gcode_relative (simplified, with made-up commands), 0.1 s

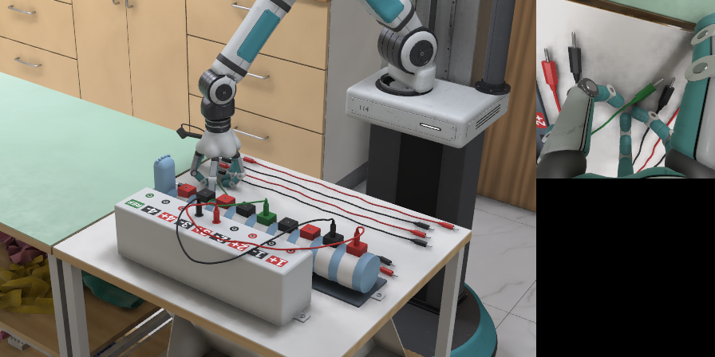R 514 -237 0, 0 0 -100, -74 68 0, 18, tips 0 -17 133, 113 -37 129, 9 14 133, -10 14 133, -112 -37 129. Base. Camera 1972 957 1006, -72 -52 -46, -59 81 1

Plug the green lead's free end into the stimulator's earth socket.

G91 G1 X0.0 Y0.0 Z0.0 A0.0 B0.0 C0.0 S14.3
M100 (thumb) 0.0 3.5 -0.6
M100 (middle) -2.2 -3.1 -0.2
M100 (ring) 2.2 -3.2 -0.2
